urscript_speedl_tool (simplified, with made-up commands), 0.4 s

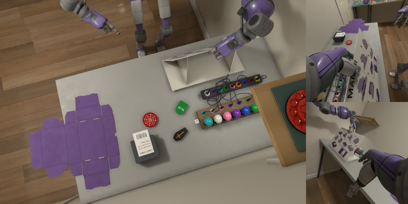R -208 1028 630, 44 90 -4, 70 -38 -60, 72, tips 15 -13 123, 15 106 123, 6 44 74, -10 40 66. L 299 927 479, -7 92 39, 70 -23 67, 1, tips 21 -53 120, 20 -88 127, 5 -50 126, -12 -67 121. Base. Camera 1181, 1 97 23, 100 -1 0

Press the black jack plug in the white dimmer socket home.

right: speedl(in_tool([0.000, 0.000, 0.000, 0.00, 0.00, 0.00]), a=5)
right: rq_move(63)
right: set_thumb([0.000, 0.000, 0.000])
right: set_index([0.000, 0.000, 0.000])
right: set_middle([0.000, 0.000, 0.000])
right: set_ring([0.000, 0.000, 0.000])
left: speedl(in_tool([-0.038, -0.025, 0.002, -0.10, 0.15, 0.01]), a=5)
left: rq_move(254)
left: set_thumb([0.000, 0.000, 0.000])
left: set_index([0.000, 0.000, 0.000])
left: set_middle([0.000, 0.000, 0.000])
left: set_ring([0.000, 0.000, 0.000])
set_base([0.000, 0.000, 0.000])
